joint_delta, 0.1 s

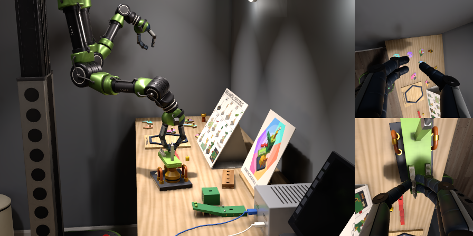R joints 36 5 86 25 -66 129, 463 -463 124, -9 -5 -99, -98 -15 10, 5, tips 0 -12 145, 12 10 146, -12 11 146. L joints 46 1 141 37 -92 133, 422 460 444, 33 23 -91, 93 -26 27, 20, tips 0 19 146, 12 -18 146, -12 -17 147. Torso joints 817. Base. Camera 320 -2230 650, 9 97 -23, 100 -10 -1

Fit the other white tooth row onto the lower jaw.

R464513483422501548495t500509497i500492497m500492497 L500500500500500500499t500500500i500499500m500500500 B500500500
